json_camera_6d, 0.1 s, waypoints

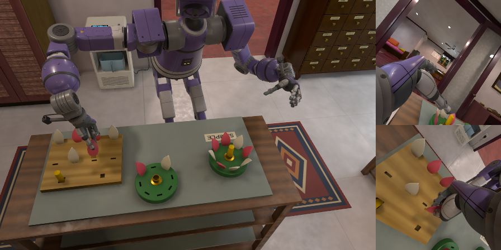R -366 80 991, 30 91 29, -14 -26 96, 0, tips 15 37 123, 27 49 124, 7 53 125, -10 41 62. L 360 -115 1022, -75 55 -37, -59 -29 75, 96, tips 15 12 123, 21 -106 124, 4 -106 125, -13 -107 122. Base. Camera 1612, 3 -67 -74
{"right": {"position": [-0.366, 0.080, 0.991], "rotation": [-0.943, 0.329, -0.048, -0.139, -0.261, 0.955], "gripper": 0.000, "thumb": [0.015, 0.037, 0.123], "index": [0.027, 0.049, 0.124], "middle": [0.007, 0.053, 0.125], "ring": [-0.010, 0.041, 0.062]}, "left": {"position": [0.360, -0.115, 1.022], "rotation": [-0.305, -0.782, -0.544, -0.592, -0.292, 0.752], "gripper": 0.096, "thumb": [0.015, 0.012, 0.123], "index": [0.021, -0.106, 0.124], "middle": [0.004, -0.106, 0.125], "ring": [-0.013, -0.107, 0.122]}, "base": [0.000, 0.000, 0.000]}

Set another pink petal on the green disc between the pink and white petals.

{"right": {"position": [-0.323, 0.079, 0.982], "rotation": [-0.945, 0.325, -0.042, -0.131, -0.257, 0.958], "gripper": 0.000, "thumb": [0.020, 0.071, 0.106], "index": [0.019, 0.036, 0.118], "middle": [0.004, 0.034, 0.114], "ring": [-0.010, 0.041, 0.060]}, "left": {"position": [0.361, -0.114, 1.021], "rotation": [-0.303, -0.785, -0.541, -0.592, -0.290, 0.752], "gripper": 0.096, "thumb": [0.015, 0.012, 0.123], "index": [0.021, -0.106, 0.124], "middle": [0.004, -0.106, 0.125], "ring": [-0.013, -0.107, 0.122]}, "base": [-0.001, 0.000, 0.000]}
